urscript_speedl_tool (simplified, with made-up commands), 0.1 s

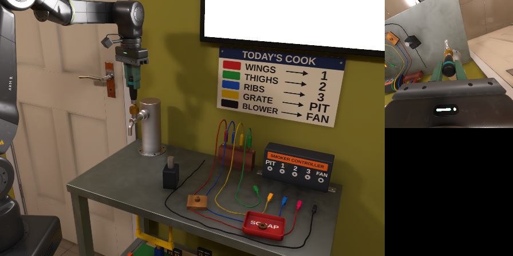R -193 307 1113, 0 100 0, -76 0 65, 28. Camera 596, 1 38 92, 100 -1 0

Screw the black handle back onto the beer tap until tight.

speedl(in_tool([0.003, 0.000, 0.021, 0.00, 0.00, 0.00]), a=5)
rq_move(214)
